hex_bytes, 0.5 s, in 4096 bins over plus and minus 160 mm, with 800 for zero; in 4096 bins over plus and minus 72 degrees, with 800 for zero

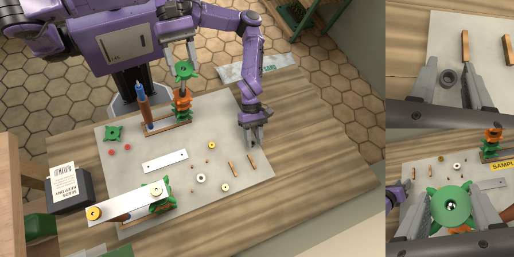R 3 464 383, 28 64 -71, -93 0 -36, 52. L 276 736 272, 20 64 -74, -97 0 -26, 35. Base. Camera 786, 5 91 40, 100 -6 0

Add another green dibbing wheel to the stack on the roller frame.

61780199D8008008008D07C67FB83D800800800A14800800800
